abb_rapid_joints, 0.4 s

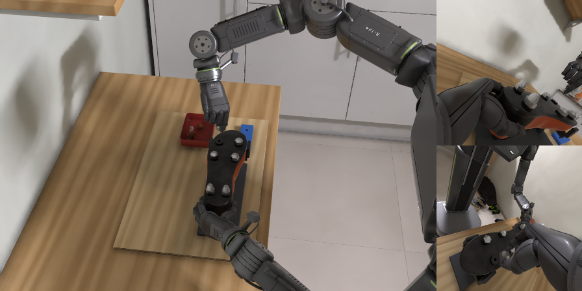R joints 106 37 -128 62 152 -80 -108, 555 -240 192, 2 0 -100, -43 90 -1, 6, tips 13 26 104, 13 52 105, 6 38 53, -9 36 47, -18 35 43. L joints 18 14 -34 93 61 -29 41, 533 -58 107, -1 -97 -26, -100 1 0, 59, tips 13 -5 105, 18 -77 106, 3 -76 106, -10 -75 102, -23 -73 92. Torso joints 714. Base. Camera 407 817 1118, 10 -72 -68, -99 -14 0
T_ROB_R: MoveAbsJ [105.7,37.0,-127.7,61.5,152.1,-80.5,-108.2], vmax, fine, tool0;
T_ROB_R: g_MoveTo 5.8;
T_ROB_R: Set_thumb [12.7,26.5,104.2];
T_ROB_R: Set_index [12.9,51.9,104.9];
T_ROB_R: Set_middle [5.8,37.9,53.0];
T_ROB_R: Set_ring [-8.7,35.6,47.0];
T_ROB_R: Set_little [-18.1,34.6,43.2];
T_ROB_L: MoveAbsJ [18.2,14.2,-33.8,93.4,61.4,-28.7,41.1], vmax, fine, tool0;
T_ROB_L: g_MoveTo 59.3;
T_ROB_L: Set_thumb [12.6,-4.9,104.7];
T_ROB_L: Set_index [17.6,-77.2,105.9];
T_ROB_L: Set_middle [3.4,-76.4,105.5];
T_ROB_L: Set_ring [-10.4,-74.8,101.8];
T_ROB_L: Set_little [-23.2,-72.7,92.4];
Set_torso [714.4];
Set_base [0.0,0.0,0.0];

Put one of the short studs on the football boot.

T_ROB_R: MoveAbsJ [104.2,34.8,-129.9,59.6,154.6,-79.6,-110.2], vmax, fine, tool0;
T_ROB_R: g_MoveTo 0.0;
T_ROB_R: Set_thumb [13.9,40.4,99.7];
T_ROB_R: Set_index [15.0,38.5,100.2];
T_ROB_R: Set_middle [5.8,37.4,53.7];
T_ROB_R: Set_ring [-8.4,35.3,46.9];
T_ROB_R: Set_little [-17.7,34.6,43.2];
T_ROB_L: MoveAbsJ [18.1,14.3,-33.8,93.4,61.4,-28.7,41.1], vmax, fine, tool0;
T_ROB_L: g_MoveTo 44.3;
T_ROB_L: Set_thumb [13.2,-35.9,99.8];
T_ROB_L: Set_index [17.1,-61.6,106.0];
T_ROB_L: Set_middle [3.3,-66.6,104.6];
T_ROB_L: Set_ring [-10.4,-70.6,101.3];
T_ROB_L: Set_little [-23.6,-73.7,91.6];
Set_base [0.1,0.0,0.0];
